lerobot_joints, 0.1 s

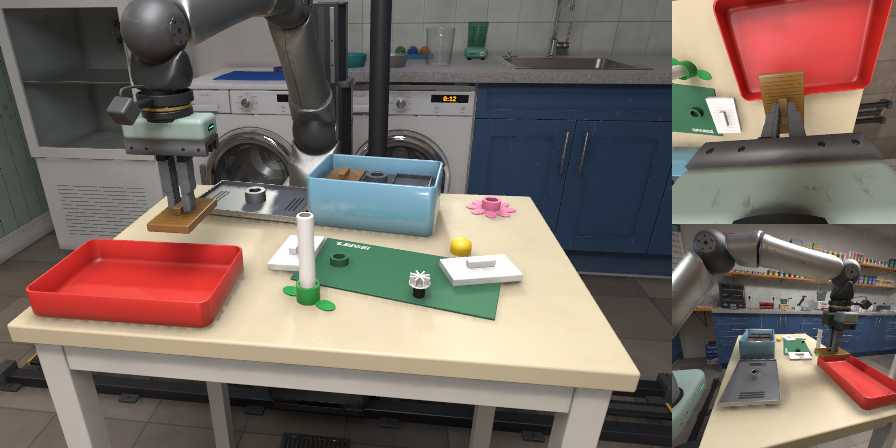R joints -2 33 -16 69 9 79 -13, 631 -82 108, 0 0 -100, -1 -100 0, 11. Torso joints 320. Camera 1230 224 360, -90 -13 -41, -14 99 -1
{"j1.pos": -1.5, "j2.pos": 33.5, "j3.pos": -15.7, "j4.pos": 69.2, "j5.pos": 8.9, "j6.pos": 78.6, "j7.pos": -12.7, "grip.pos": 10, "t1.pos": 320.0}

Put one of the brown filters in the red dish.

{"j1.pos": 3.2, "j2.pos": 40.2, "j3.pos": -15.2, "j4.pos": 60.4, "j5.pos": 10.0, "j6.pos": 80.8, "j7.pos": -16.5, "grip.pos": 0, "t1.pos": 320.0}
